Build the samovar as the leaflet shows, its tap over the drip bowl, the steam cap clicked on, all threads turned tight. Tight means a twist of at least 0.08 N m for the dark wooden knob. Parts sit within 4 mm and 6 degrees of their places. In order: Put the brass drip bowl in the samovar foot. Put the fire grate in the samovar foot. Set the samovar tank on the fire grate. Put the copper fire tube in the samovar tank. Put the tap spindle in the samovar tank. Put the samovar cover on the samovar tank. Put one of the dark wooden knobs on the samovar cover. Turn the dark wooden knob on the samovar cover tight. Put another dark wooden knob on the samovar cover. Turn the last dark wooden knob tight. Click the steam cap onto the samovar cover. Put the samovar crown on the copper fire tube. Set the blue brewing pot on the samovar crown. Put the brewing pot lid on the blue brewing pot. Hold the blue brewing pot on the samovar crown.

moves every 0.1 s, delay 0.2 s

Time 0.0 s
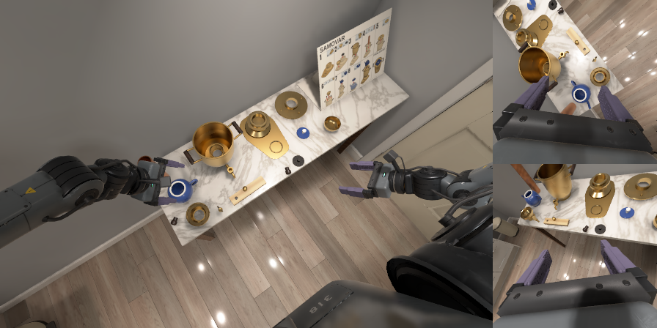C570 R582680303433569529553517583094e637558294 L448664296539590520477531408094e395554227 E467570

hold
R489499503501502499500 L495502493499491501500
R472499508502505498500 L487506481498477501500
R458498511503507498500 L480509469497465500500e473525456
R452497513504508498500 L476510462498456500500e470534444
R450497514504508497500 L473511459500452498500e476526442
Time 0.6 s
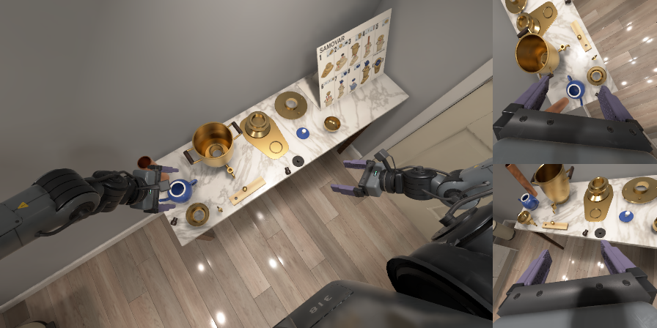C570 R574680306436570533557514581094e637559294 L445665290533591527499529404094e392555223 E467570

R448497515504509497500 L473511459503451496500e483518445
R447497515504509497500 L473511459506452494500e488526437
R449496515504508497500 L473510459508453492500e493529430
R456497513504507498500 L473510459510454491500
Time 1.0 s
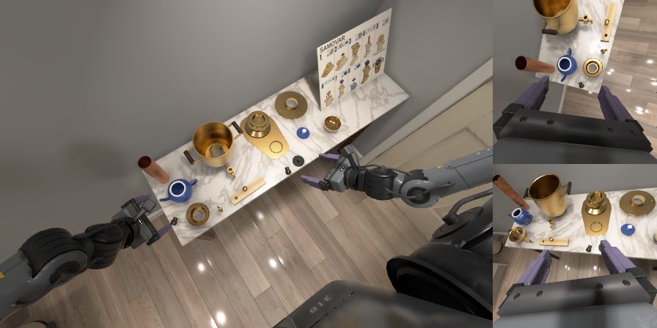C570 R554679312443570544566507574094e638570293 L434669275514590542557528422094e381567198 E467570

R465497510504506499500 L474509461513456490500
R478499506502504499500 L476509462515460489500
R490500503501502499500 L477508464516464489500
L479507468516468489500
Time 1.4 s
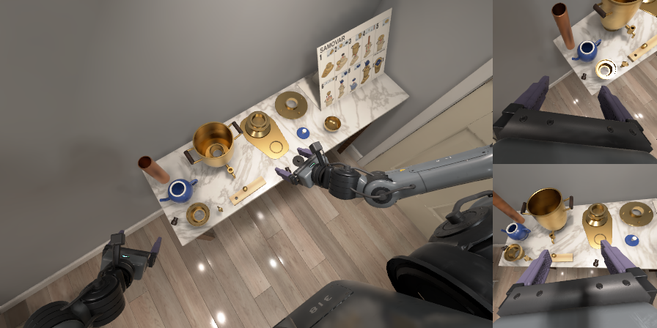C570 R533677318451568554575501566094e635589291 L422674255488580558597521491094e380578169 E467570

L482505474514474491500
L486504481512481494500e507513487
L492502491507490497500
L498501497
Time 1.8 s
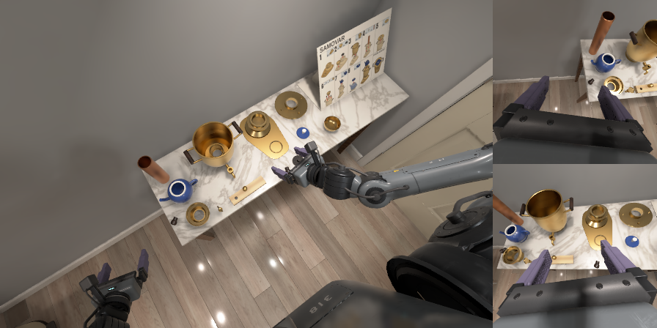C570 R532677318452568555575500566094e633593291 L413677242472571565593503537094e385583153 E467570

hold
hold
hold
hold
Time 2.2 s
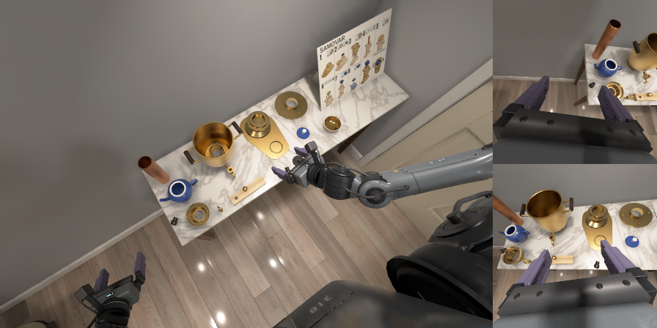C570 R532677318452568555575500566094e633593291 L412677240469569566591500542094e386585151 E467570

hold
B501495500
B502486500
B503476500
B503467499
B504459499
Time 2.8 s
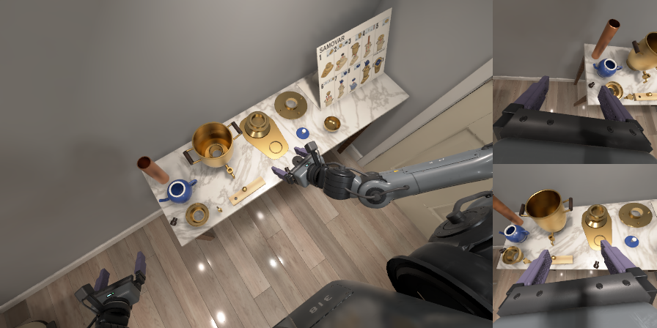C570 R532677318452568555575500566094e634593291 L411677240469569566591500542094e386585151 E467570

B506452500
R501499501 B507446500
B507440499
B507436499
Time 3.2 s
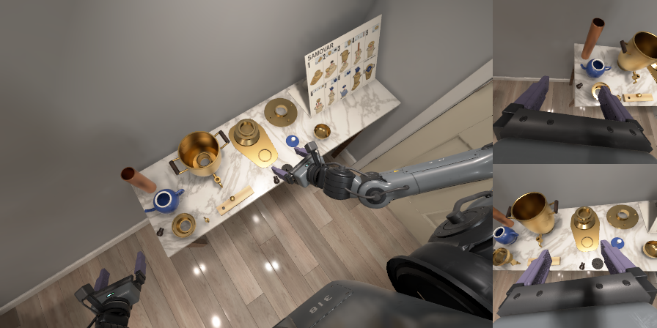C570 R532677318452568555575500566094e633593291 L412677240469569566591500542094e386585151 E467570

B507434499
B508433499
B508433499
B508435500
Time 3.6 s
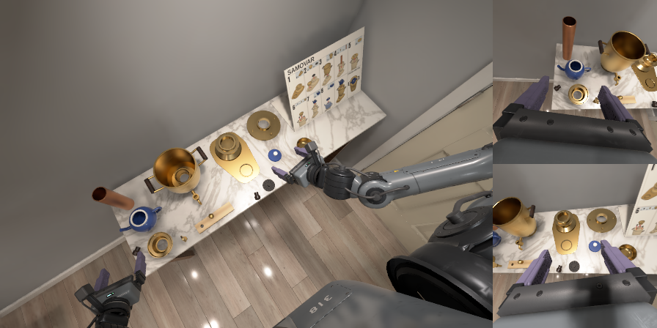C570 R532677318452568555575500566094e636593293 L412677240469569566591500542094e389585154 E467570

B507438500
B506443499
B506449499
B505455499
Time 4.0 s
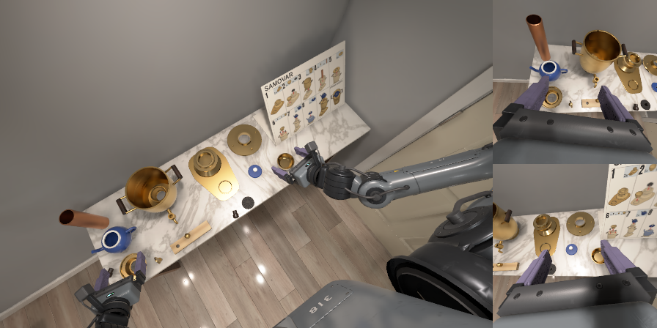C570 R532677318452568555575500566094e633593291 L412677240469568566591500542094e386585151 E467570

B504463500
B504471500
B503481500
B501491500
